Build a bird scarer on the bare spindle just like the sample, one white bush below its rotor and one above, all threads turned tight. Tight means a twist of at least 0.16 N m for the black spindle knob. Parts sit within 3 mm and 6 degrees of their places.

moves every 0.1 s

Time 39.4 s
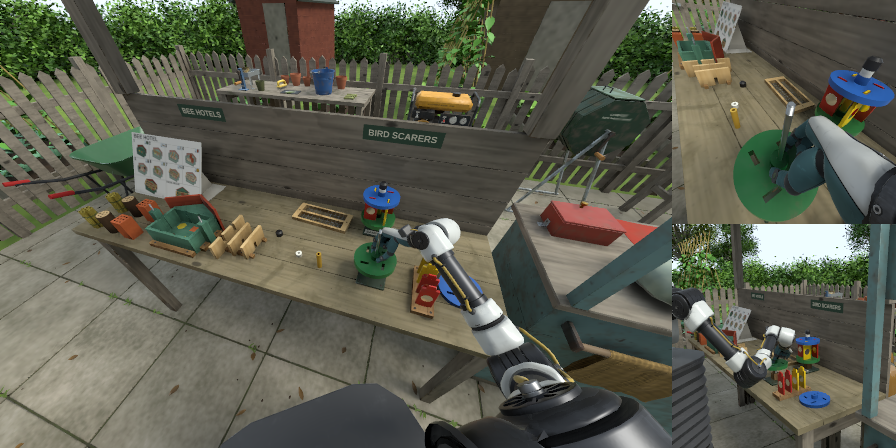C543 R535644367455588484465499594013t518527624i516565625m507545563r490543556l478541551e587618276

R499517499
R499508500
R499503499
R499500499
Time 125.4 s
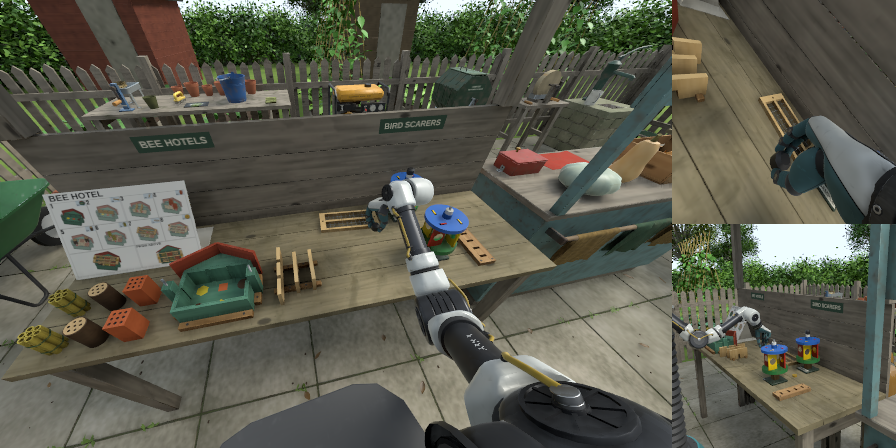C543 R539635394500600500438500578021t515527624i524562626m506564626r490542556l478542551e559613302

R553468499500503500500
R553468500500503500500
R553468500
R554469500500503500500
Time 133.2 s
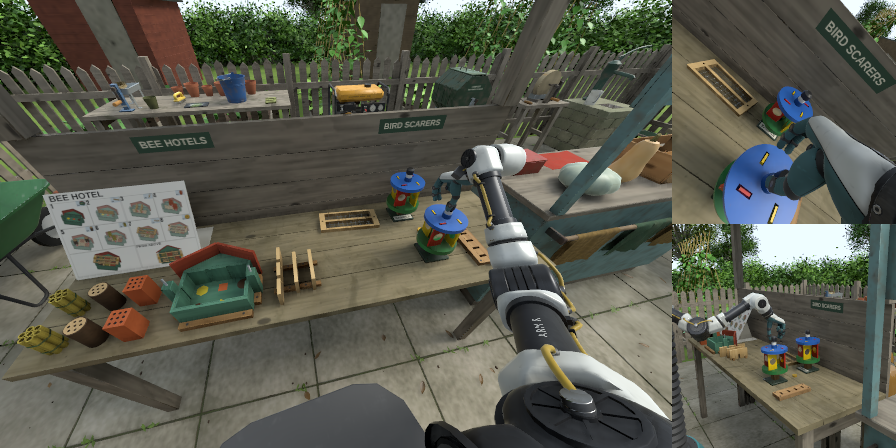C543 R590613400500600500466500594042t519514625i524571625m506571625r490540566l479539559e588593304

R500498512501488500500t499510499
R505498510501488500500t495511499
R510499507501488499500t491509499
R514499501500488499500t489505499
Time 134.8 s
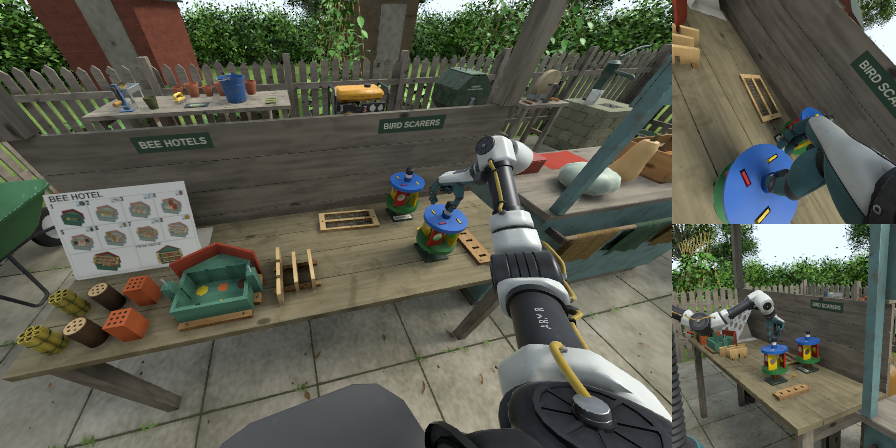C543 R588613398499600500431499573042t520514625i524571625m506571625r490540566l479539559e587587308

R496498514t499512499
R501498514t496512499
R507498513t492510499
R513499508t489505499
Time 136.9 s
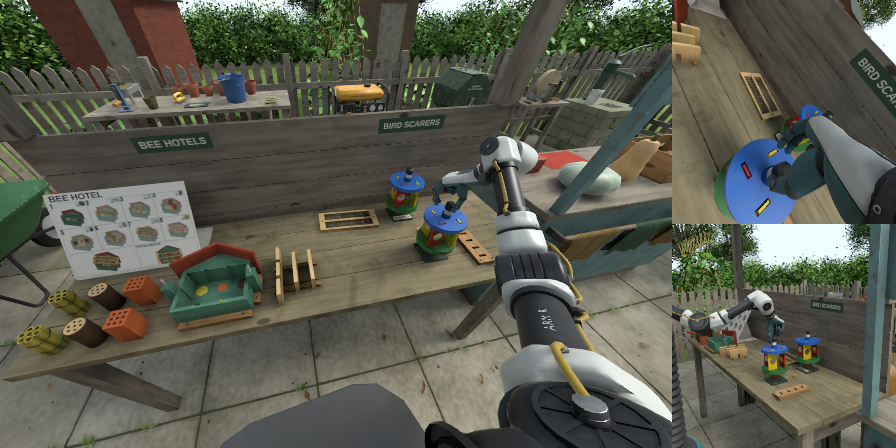C543 R590613396499600500431499573040t517516625i524571625m506571625r490540566l479539559e588587307

R488498511t499512499
R495498514t497512498
R501498515t495509498
R508498512t493505499
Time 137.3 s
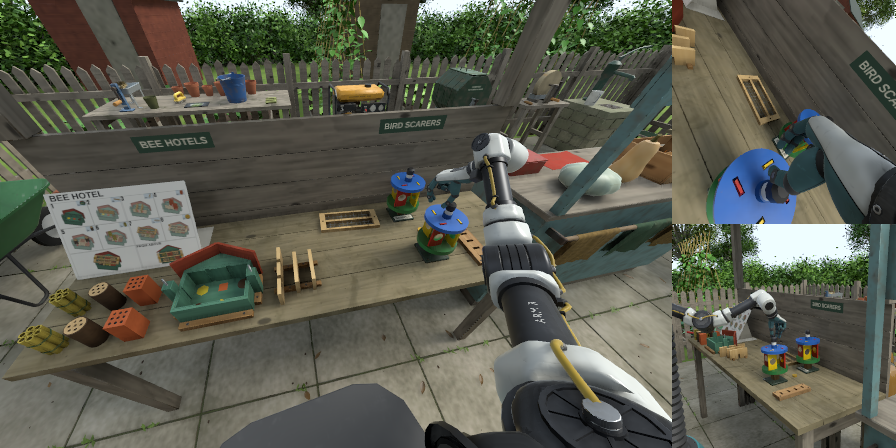C543 R588613401499600500431499573027t520529623i524571625m506571625r490540566l479539559e583584312

R513499508t493500500
R515499501t495496501
R514499495t496493501
R512498489t498490502
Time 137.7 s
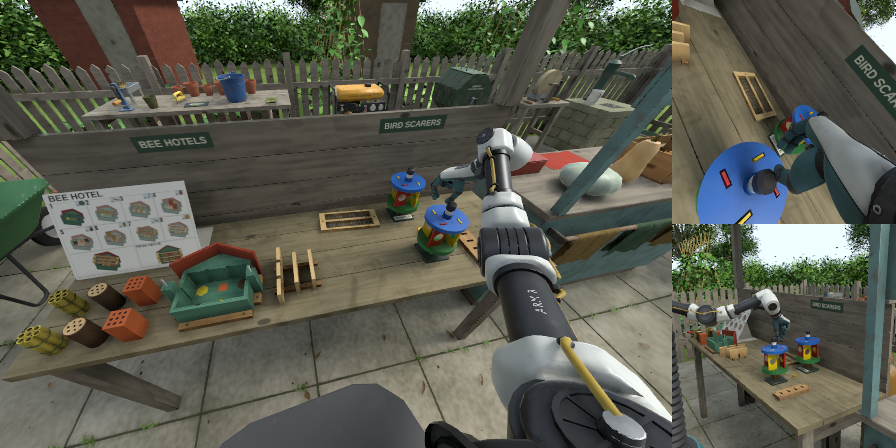C543 R592613403499600500431499573024t512532623i524571625m506571625r490540566l479539559e581578315

R509498485t500489502
R505498482t503488502
R498499482t504489501
R491498484t506493501
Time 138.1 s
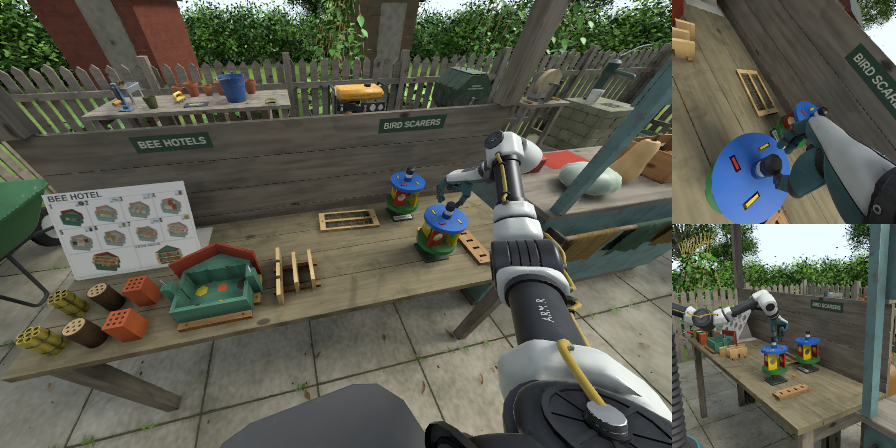C543 R595613398500600501431499573036t510520624i524571625m506571625r490540566l479539559e586583310

R485498488t507497501
R484498494t506501500
R483499500t505504500
R487499506t502506499
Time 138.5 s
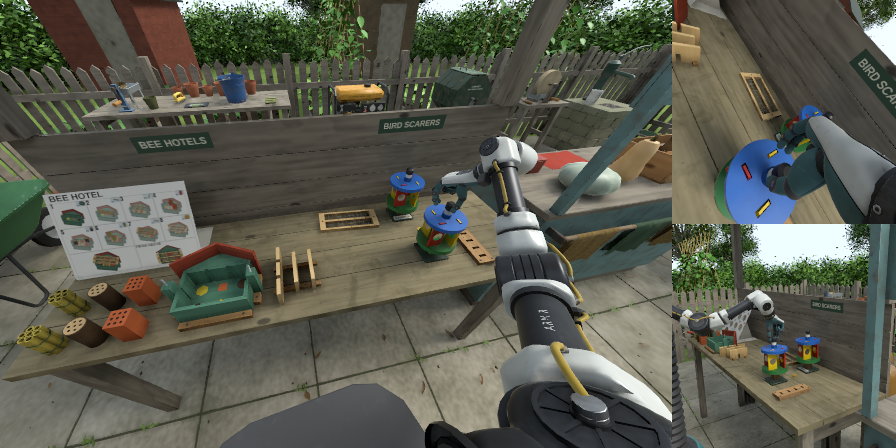C543 R590613396500600500431499573042t517514625i524571625m506571625r490540566l479539559e588587307

R490498511t500508499
R496498514t498510499
R500498515t495511499
R507498513t491510499
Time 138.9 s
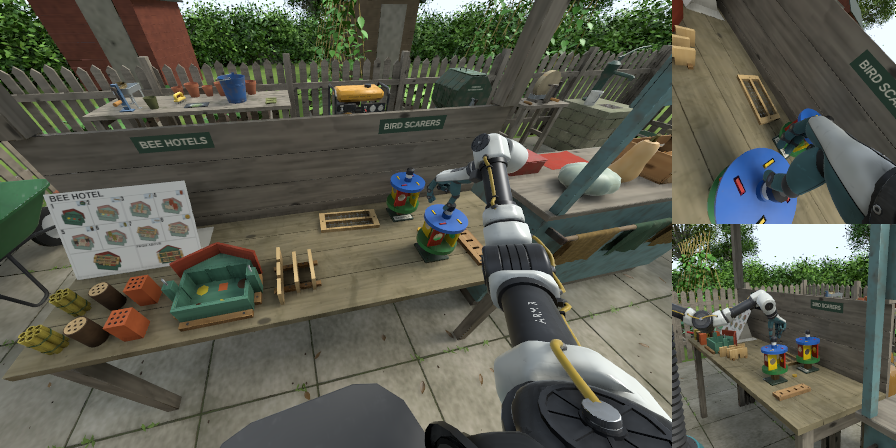C543 R588613401499600500432499573034t525522624i524571625m506571625r490540566l479539559e583585312

R513499509t489506499
R517500502t488500500
R517500495t491495501
R515499489t493492501
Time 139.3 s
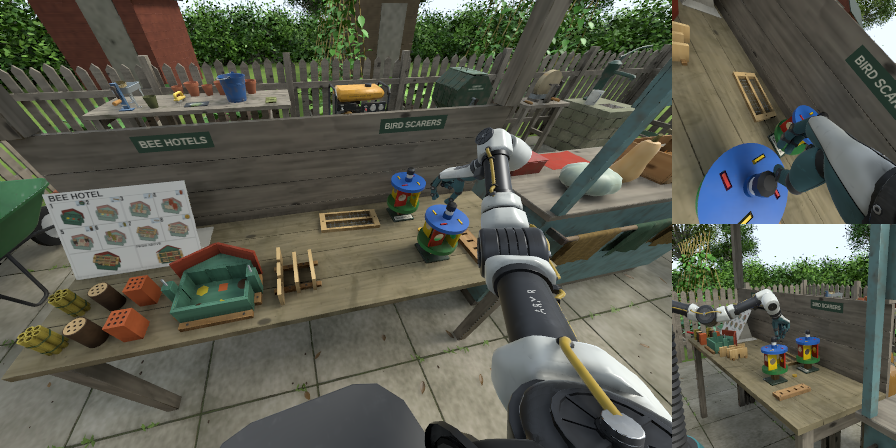C543 R592613403499600500431499573024t512532623i524571625m506571625r490540566l479539559e581579315

R511499485t497490501
R505498482t501489502
R498498482t503492501
R491498485t505495501
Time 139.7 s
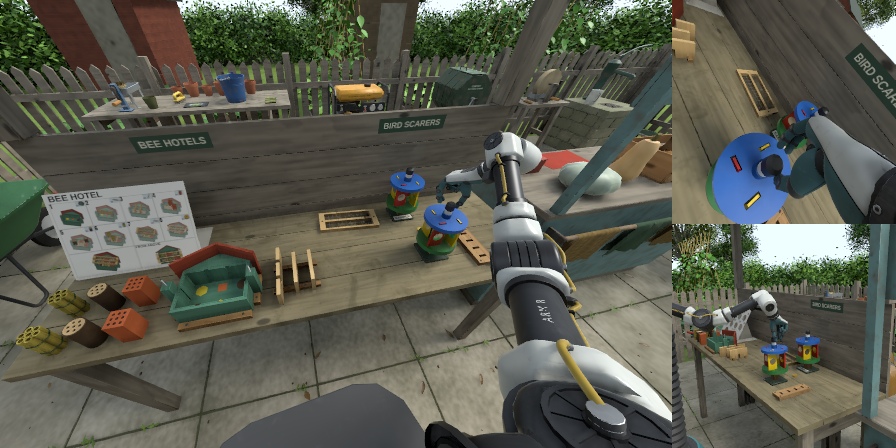C543 R595613398500600501431499573036t508520624i524571625m506571625r490540566l479539559e586583310

R486498489t506498501
R484498495t506501500
R483498500t507504500
R486498506t506507500
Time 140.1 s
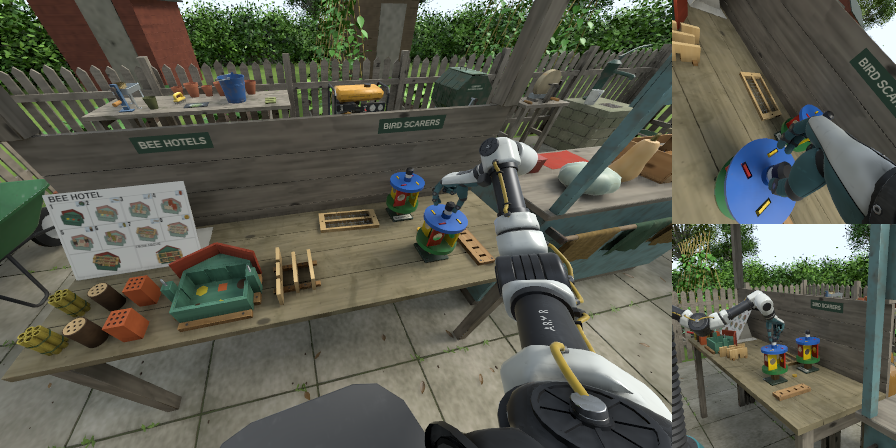C543 R590613396500600500431500573043t514513625i524571625m506571625r490540566l479539559e588587307

R489498511t504510499
R495498514t501513499
R500498515t497513499
R507498514t493512499
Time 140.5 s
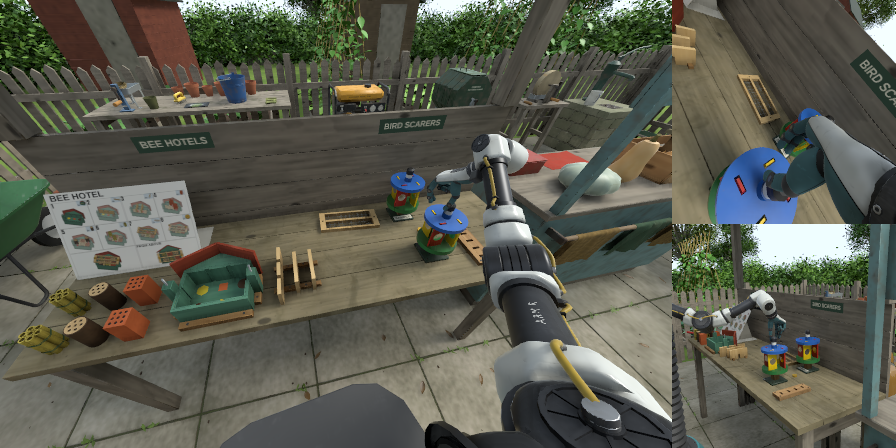C543 R588613401499600500432499573034t525522624i524571625m506571625r490540566l479539559e583585312

R513499510t490507499
R516500503t489501499
R516500496t490496500
R515499490t493492501
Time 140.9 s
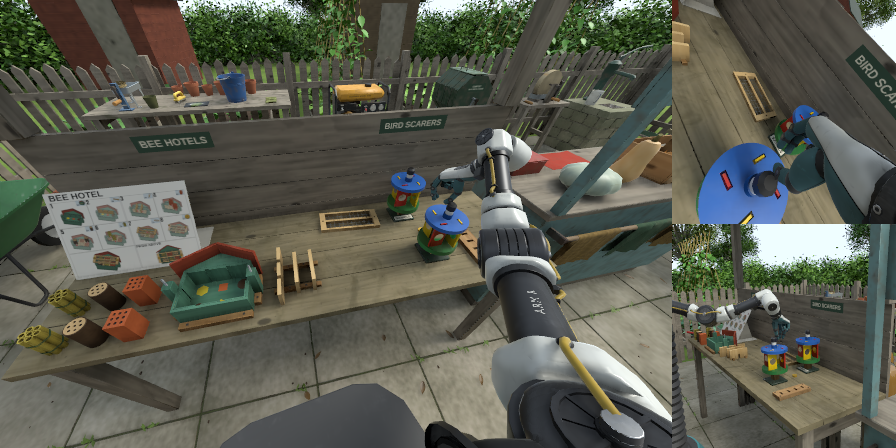C543 R592613403499600500431499573022t514534622i524571625m506571625r490540566l479539559e581579315

R511499485t496489502
R505499482t500487502
R498498482t502489502
R494498486t505492501
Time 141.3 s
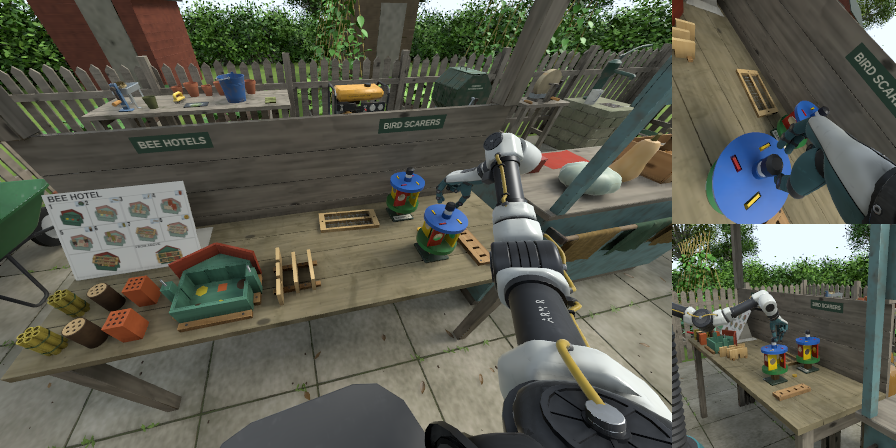C543 R595614398500600501431499573035t508521624i524571625m506571625r490540566l479539559e586583310

Rt506496501
R497498497t506500500
Rt505502500
Rt505504500
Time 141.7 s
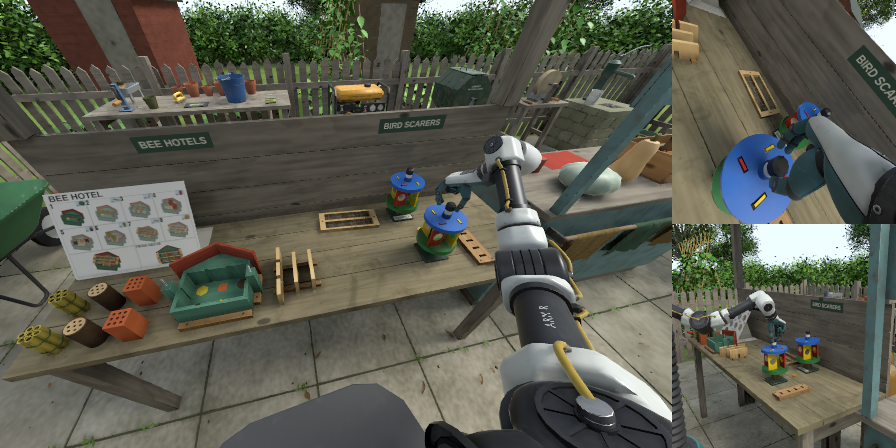C543 R594614397499600500431499573040t513516625i524571625m506571625r490540566l479539559e588585308

R498498498t504506500
R493498496t504507500
R487498495t503508500
R483498497t503509499
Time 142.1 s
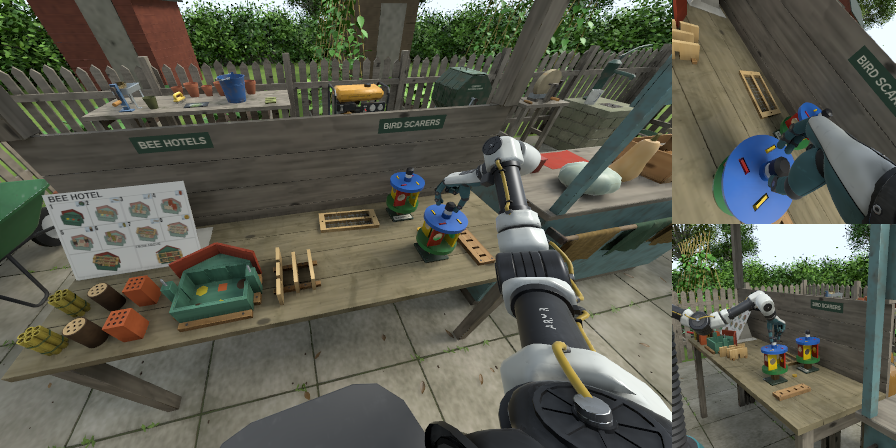C543 R592614396500600500431500573040t514516625i524571625m506571625r490540566l479539559e588586307

R483498503t504511499
R487498509t501512499
R491498513t499512499
R498499515t496508499
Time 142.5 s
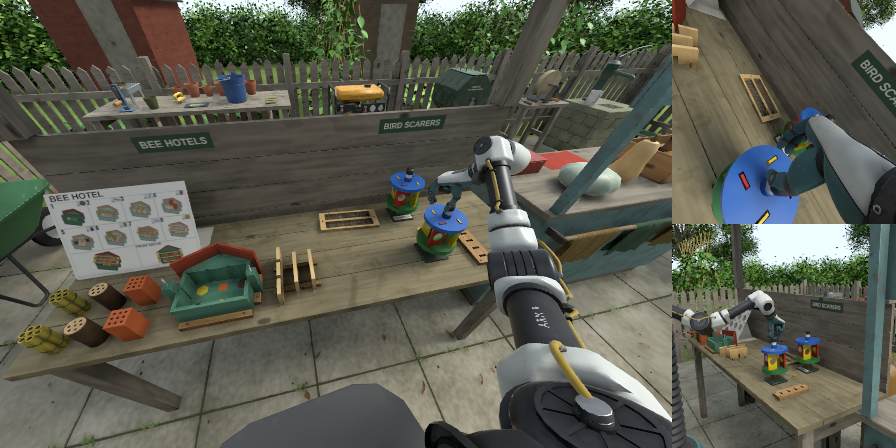C543 R588613399499600500431499573034t522522625i524571625m506571625r490540566l479539559e585587310

R504499514t493507499
R511499510t491501499
R515499505t492497500
R516499498t493493500
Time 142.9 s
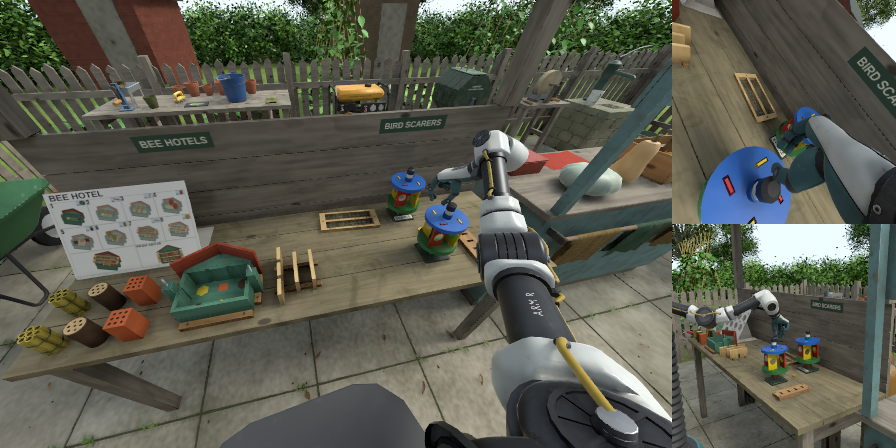C543 R590613403499600500431499573023t516533623i524571625m506571625r490540566l479539559e581580315

R515499492t495490501
R512499487t497488501
R508499483t501487502
R501498482t503489502
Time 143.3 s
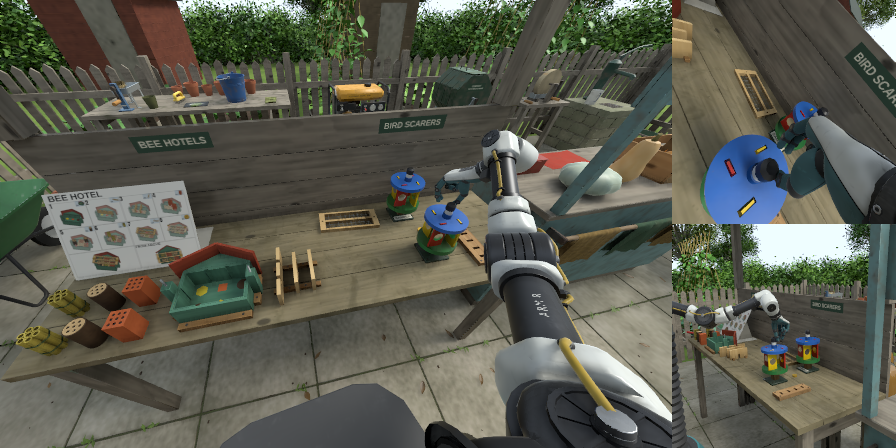C543 R595614400499600500431499573032t509524623i524571625m506571625r490540566l479539559e584581312

R495498483t505493501
Rt505497501
R496498495t505500500
Rt504502500
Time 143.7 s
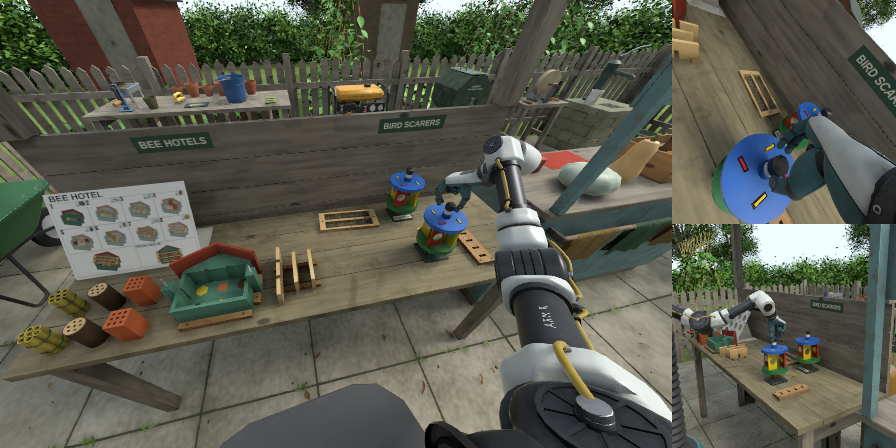C543 R594614397500600501431499573040t514516625i524571625m506571625r490540566l479539559e588585308

Rt503504500
R499498498t502502500m500499500
R501497496t500502500i500496500m500495500
R504496492
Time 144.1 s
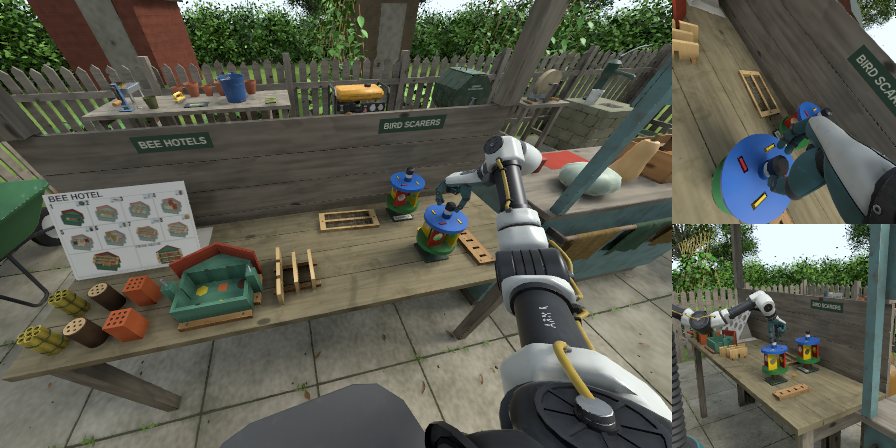C543 R594614397499600500431499573039t515516625i524570625m506570625r490540566l479539559e588585308

R505496492i500496500m500495500
Ri500496500m500495500
Ri500496500m500495500
Ri500496500m500495500
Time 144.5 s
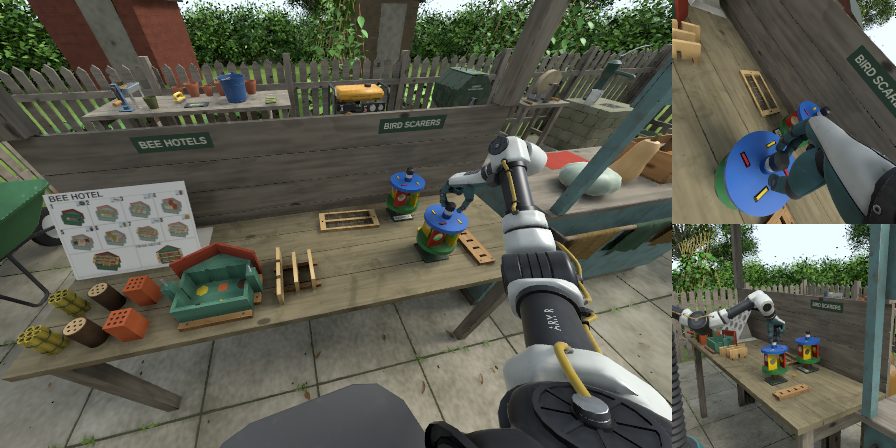C543 R595613395499600501431499573032t515518625i524565625m506564626r490540566l479539559e590585306

Rt500506499i499499500m500498499
Rt501516497i499495498m500494497r500500498l500501498
R500499497500507500500t502526494i498490497m500490495r500500497l500500497
R500499497500517500500t502528491i498487495m500487493r500500497l501500497
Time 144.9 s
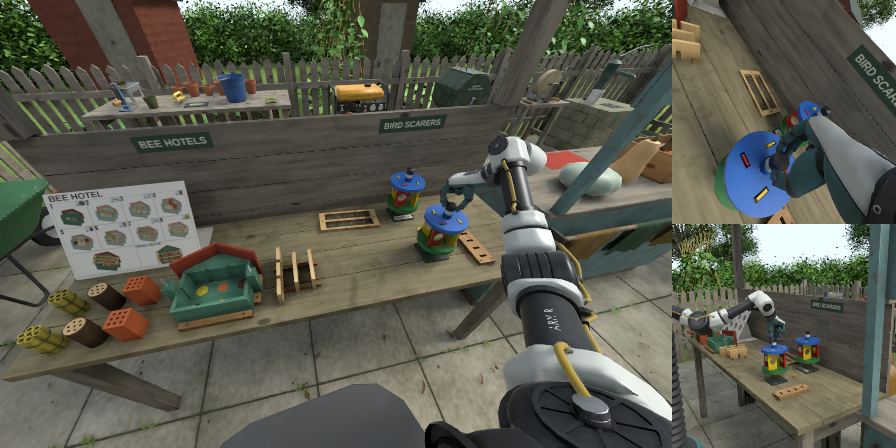C543 R595613395499600500433499574022t515525624i523563625m506561625r490540564l479539558e591586305

R500498497500530500500t502521494i498489497m500489495r500500497l501501498
R500498497500540500500t504523493i498486496m499485494r500500497l501501498
R499498498500544500500t506527491i498485495m498483493r500500497l500500498
R500498498500539500500m498482492r500500497l500500498
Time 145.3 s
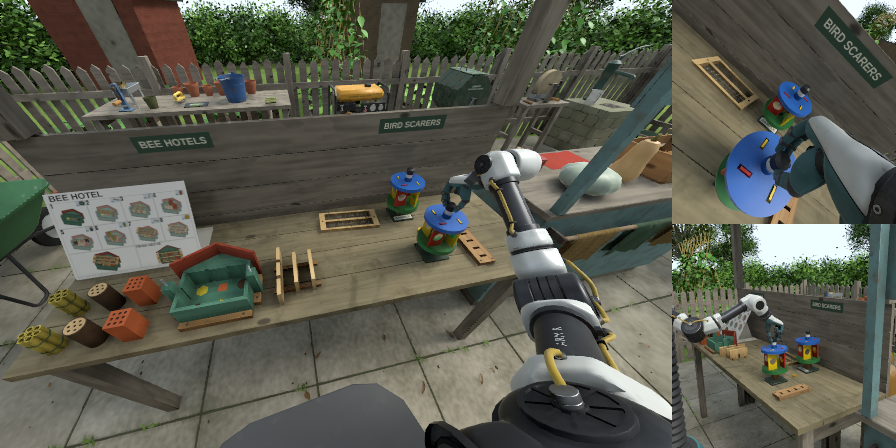C543 R595613395499600501472499596020t511527623i524562625m506562625r490540561l479540555e596592297

R500498498500530500500t510527491l500500498
R500497498499520500500r500501497l500501498
R500497498499511499500t513527490l500501498
R500497498500505499500
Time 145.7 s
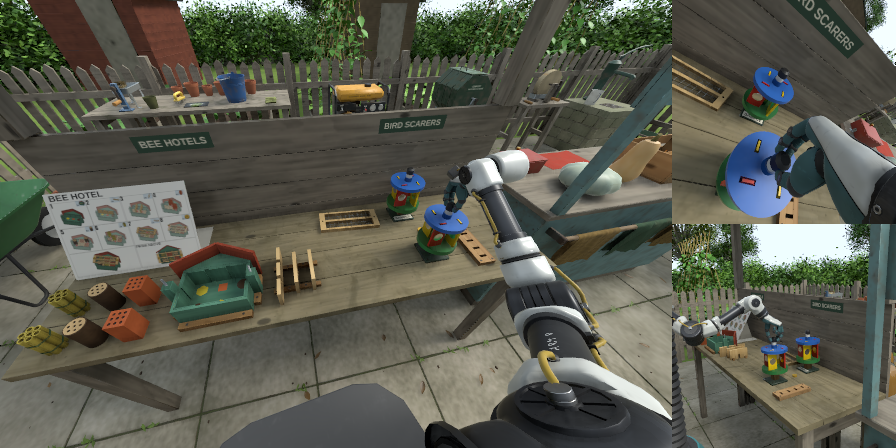C543 R595613395499600500501500600019t509527623i524561625m505562625r490541557l479541552e594596296

Rt514527490r499501499l500501499
R500497498500501500500
hold
Rt514527490i497486495r500502499
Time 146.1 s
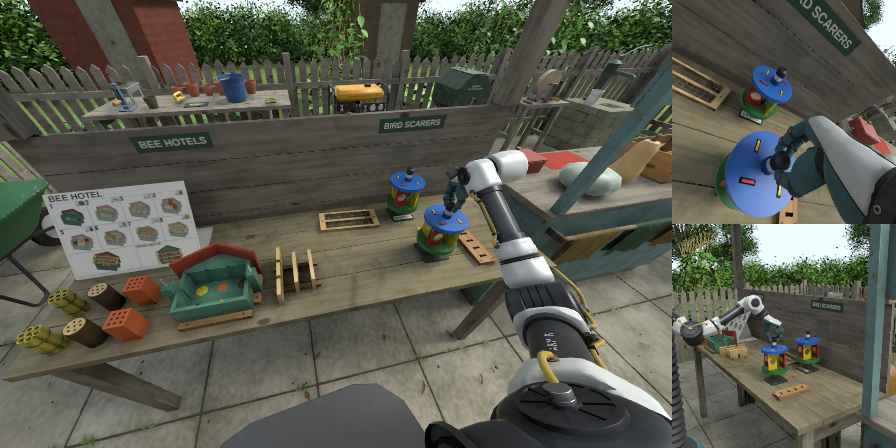C543 R595613395499600501502499600019t510527623i524561625m504561625r490542556l478542551e594596296

R499497498500505500500
R499497498500511500500t515527490
R499498498500515500500
R499498498499517500500
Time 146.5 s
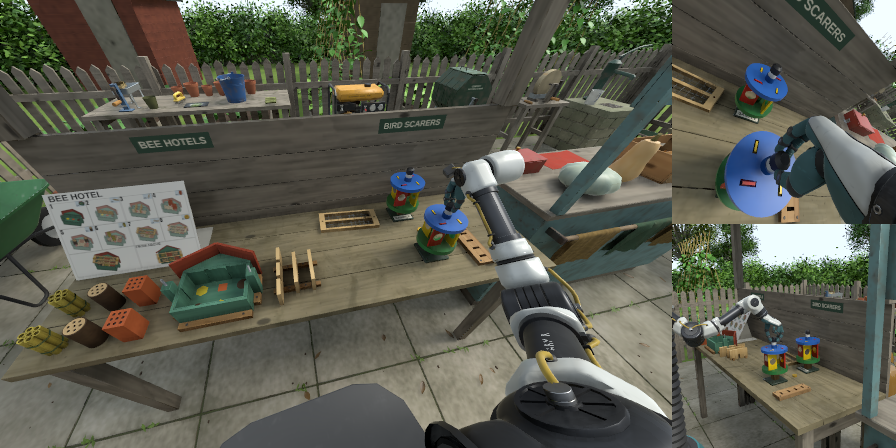C543 R595613395499600501512499599019t510527623i525561625m504562625r490543556l478542551e592597296

R499497498499513500500t516528490i496485494
hold
R498497498500503499500t518527490
hold
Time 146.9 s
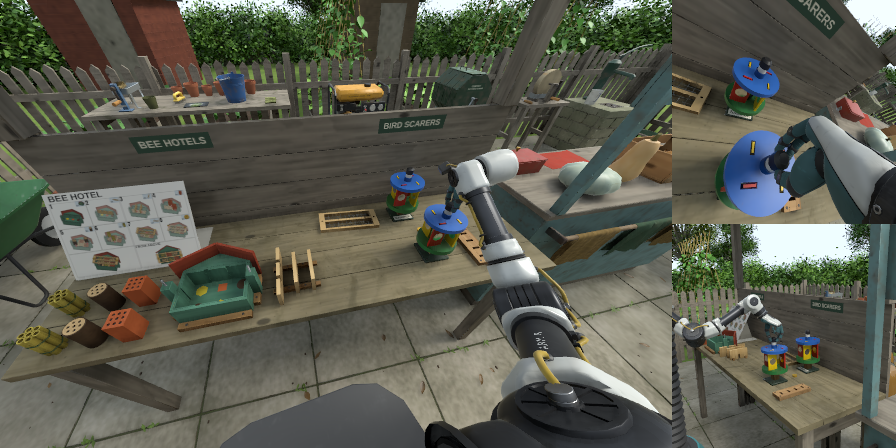C543 R596613395499600500523500597018t510528623i524562625m504559625r490543556l478542551e590599297

hold
Rt518528489i496482493m501486493
Rt513518495i497488496m501491496
Rt503504499i499497499m500498499
Rt500498500i500501500m499502500
R497496498t500496500i500503500m499503500
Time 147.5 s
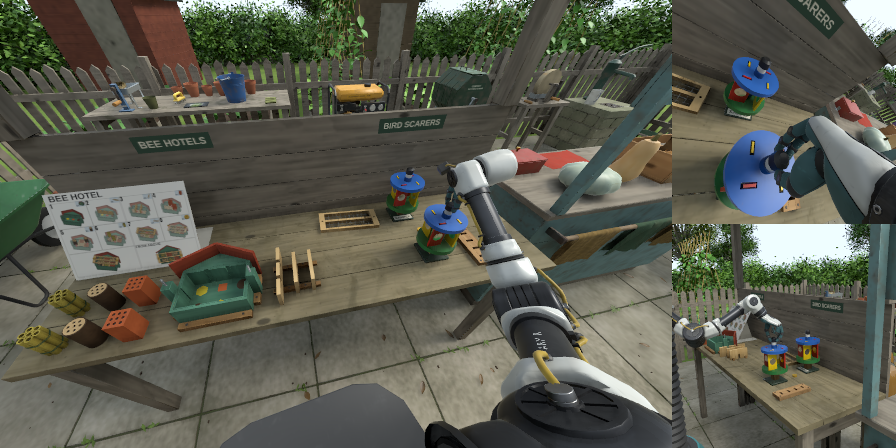C543 R596613395500600501523499597021t510526623i525564625m504561625r490543556l478542551e589599298

R497493499t501494500i500506500m500508500r500499501l500500501
R498484499t503485500i500517499m501519499r500498504l501498503
R503476500t504490501i499515500m501521499r500499503l501498505
R515474501i499509500m502511500r500499506l500499503
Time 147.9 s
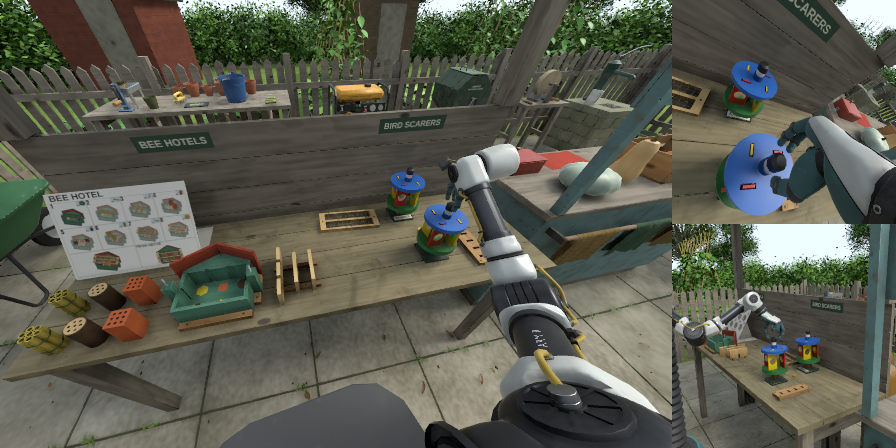C543 R596609395500600501524499597049t512514624i525579625m504579625r490541559l479540554e589597300

R526478502t502500501i499501500m502501501l500500502
R536483503r500500504l500500502
R540486504r500500502
R541488504r500500502l500500502
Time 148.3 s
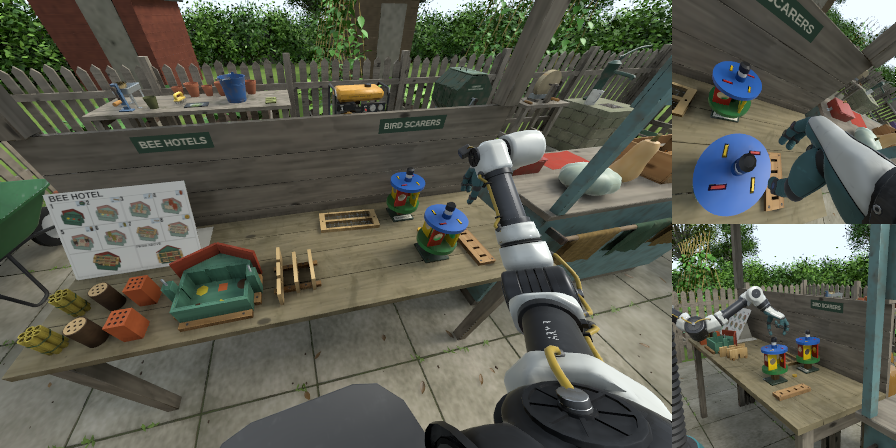C543 R608602397500600500524500597051t514514624i524580625m506580626r490541564l478540557e592590302

R539489504
R534490503l500500502
R525492502r500499501l501500501
R513494500
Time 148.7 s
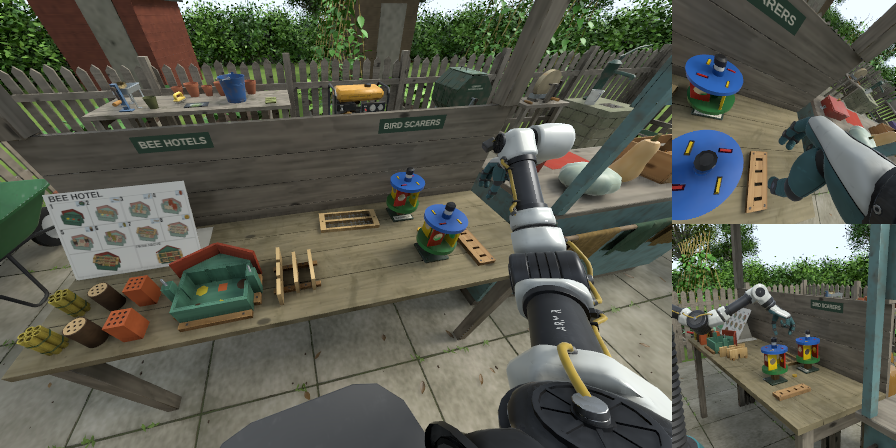C543 R621599399499600500524500597050t514514624i524580625m506580626r490541565l478540559e592583305

Rl501499501
R499498498500500500500
hold
hold
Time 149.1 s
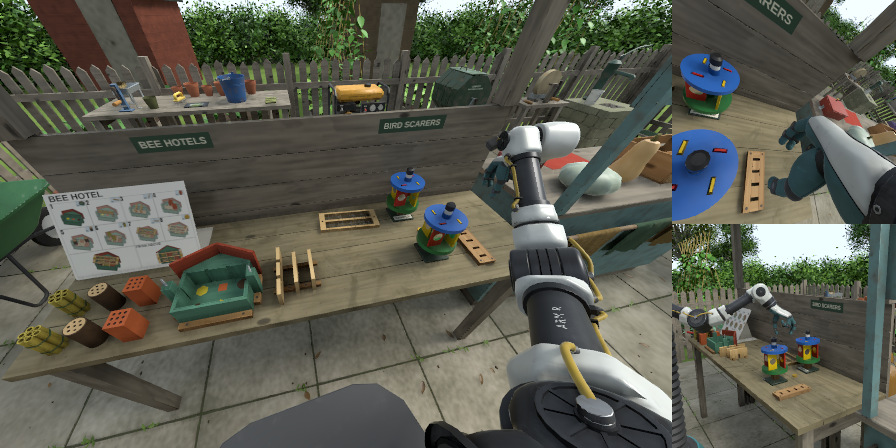C543 R623599399499600500524500597050t514514624i524580625m506580626r490540566l479539560e592582306

hold
hold
hold
hold
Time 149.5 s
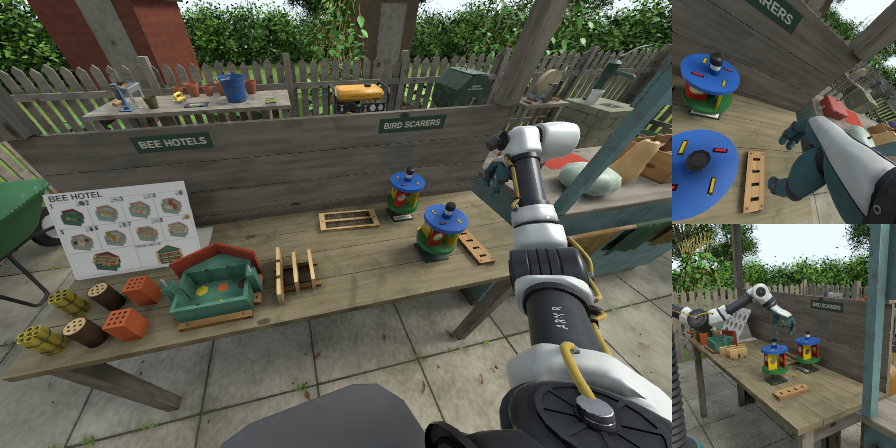C543 R622599399499600500524500597050t514514624i524580625m506580626r490540566l479539560e592582306

done
